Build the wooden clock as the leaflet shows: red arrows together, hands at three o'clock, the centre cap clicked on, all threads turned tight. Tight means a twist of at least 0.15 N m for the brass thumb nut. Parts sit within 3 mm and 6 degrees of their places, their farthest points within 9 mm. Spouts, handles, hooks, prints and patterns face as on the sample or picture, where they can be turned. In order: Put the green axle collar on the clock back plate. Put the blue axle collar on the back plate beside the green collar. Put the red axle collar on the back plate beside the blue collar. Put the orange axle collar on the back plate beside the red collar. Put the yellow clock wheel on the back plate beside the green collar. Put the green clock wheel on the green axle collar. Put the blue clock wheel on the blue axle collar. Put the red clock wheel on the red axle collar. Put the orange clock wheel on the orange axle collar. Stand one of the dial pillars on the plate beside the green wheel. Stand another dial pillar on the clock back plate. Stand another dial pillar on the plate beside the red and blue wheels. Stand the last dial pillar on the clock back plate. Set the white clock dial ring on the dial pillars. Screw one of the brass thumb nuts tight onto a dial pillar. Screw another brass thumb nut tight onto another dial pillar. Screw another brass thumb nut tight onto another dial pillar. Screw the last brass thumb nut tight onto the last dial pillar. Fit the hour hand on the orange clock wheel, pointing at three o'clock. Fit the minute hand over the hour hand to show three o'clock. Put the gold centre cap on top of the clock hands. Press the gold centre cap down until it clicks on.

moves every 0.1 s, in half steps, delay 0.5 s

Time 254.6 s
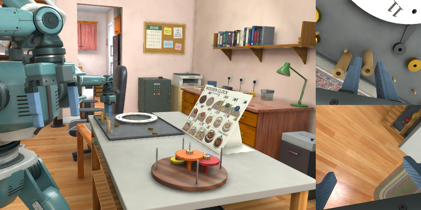C510 R443538404511599495535500594110e379492359 L425593662501600500567500426018e378533603

L513426480e494476498
L530430460e489480494
L543450440498500499500e488478493
L553470425498500499500e489486494
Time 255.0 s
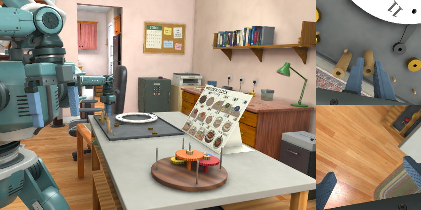C510 R443538404511599495535500594110e379492359 L425592662500600500567500426017e378533603

L560482420e497492497
L560490420e500500500
L559492417
L562492416
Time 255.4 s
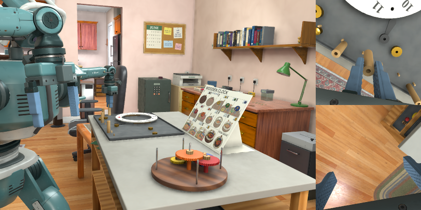C510 R443539404511599495535501594110e379491358 L429577656501600500567500426017e377527603

L561494418500498500500
L559492417e531502512
L559492417
L561492418
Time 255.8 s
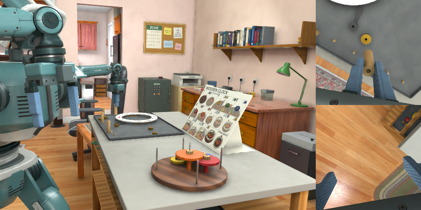C510 R443538404511599495535501594110e379492359 L442573638501600500567500426017e375525602

L559492417
L558492418
L559492417498498499500e563508515
L559492417
